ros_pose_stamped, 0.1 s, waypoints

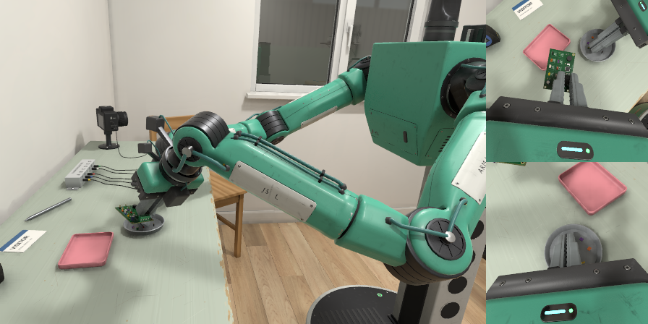R 799 122 23, 29 68 -68, 92 -40 0, 2. L 776 243 114, 48 -42 -77, -79 -59 -17, 9. Camera 695 848 408, -16 -94 -31, -99 15 5
right_pose: {position: {x: 0.7988, y: 0.1221, z: 0.0234}, orientation: {x: -0.766, y: -0.500, z: -0.336, w: 0.222}}
right_gripper: {position: 0.0022}
left_pose: {position: {x: 0.7755, y: 0.2434, z: 0.1142}, orientation: {x: 0.827, y: -0.448, z: 0.332, w: 0.076}}
left_gripper: {position: 0.0093}

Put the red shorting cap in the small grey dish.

right_pose: {position: {x: 0.7987, y: 0.1222, z: 0.0232}, orientation: {x: -0.766, y: -0.501, z: -0.336, w: 0.221}}
right_gripper: {position: 0.0082}
left_pose: {position: {x: 0.7768, y: 0.2434, z: 0.1139}, orientation: {x: 0.827, y: -0.447, z: 0.332, w: 0.076}}
left_gripper: {position: 0.0000}
